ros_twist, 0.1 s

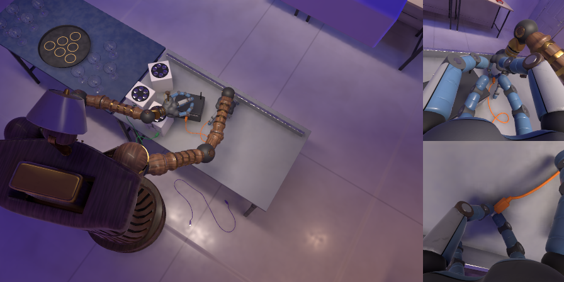R 724 -578 808, 0 1 -100, 63 78 1, 2, tips 0 -12 178, 126 0 170, 0 10 178, -124 0 174. L 634 -361 1065, 68 -69 -25, -10 -42 90, 34, tips 0 27 179, 27 0 179, 0 -27 179, -26 0 179. Base. Camera -277 -612 2877, 35 3 -93, 22 -97 5

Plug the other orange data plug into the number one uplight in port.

right_twist: {linear: {x: -0.017, y: 0.041, z: 0.137}, angular: {x: 0.23, y: -0.25, z: 0.22}}
right_gripper: {position: 0.000}
right_thumb: {thumb_x: 0.000, thumb_y: 0.000, thumb_z: 0.000}
right_index: {index_x: 0.000, index_y: 0.000, index_z: 0.000}
right_middle: {middle_x: 0.000, middle_y: 0.000, middle_z: 0.000}
right_ring: {ring_x: 0.000, ring_y: 0.000, ring_z: 0.000}
left_twist: {linear: {x: 0.000, y: 0.000, z: 0.000}, angular: {x: 0.00, y: 0.00, z: 0.00}}
left_gripper: {position: 0.034}
left_thumb: {thumb_x: 0.000, thumb_y: 0.000, thumb_z: 0.000}
left_index: {index_x: 0.000, index_y: 0.000, index_z: 0.000}
left_middle: {middle_x: 0.000, middle_y: 0.000, middle_z: 0.000}
left_ring: {ring_x: 0.000, ring_y: 0.000, ring_z: 0.000}
cmd_vel: {linear: {x: 0.000, y: 0.000}, angular: {z: 0.00}}
